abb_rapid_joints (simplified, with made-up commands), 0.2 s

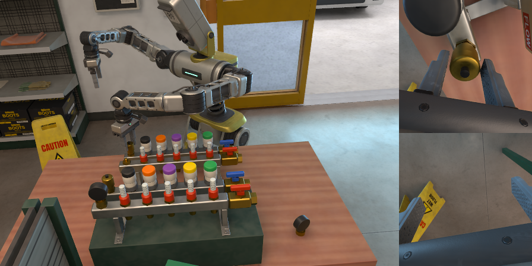R joints 17 103 0 109 -72 103 -121, 321 -440 1098, 0 0 -100, 65 76 0, 110. L joints 97 5 -98 74 -81 85 170, 474 -29 973, 0 0 -100, 98 21 0, 41. Torso joints 415. Base. Camera 1109 989 1759, -61 -58 -54, -67 74 -5
T_ROB_R: MoveAbsJ [17.2,102.8,0.4,108.7,-72.1,102.5,-121.0], v10, fine, tool0;
T_ROB_R: g_MoveTo 110.0;
T_ROB_L: MoveAbsJ [97.4,5.3,-98.2,73.9,-80.9,84.5,170.0], v10, fine, tool0;
T_ROB_L: g_MoveTo 41.3;
Set_torso [415.3];
Set_base [0.0,0.0,0.0];

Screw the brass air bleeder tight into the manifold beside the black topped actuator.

T_ROB_L: MoveAbsJ [97.4,5.2,-98.2,74.0,-80.9,84.6,169.9], v10, fine, tool0;
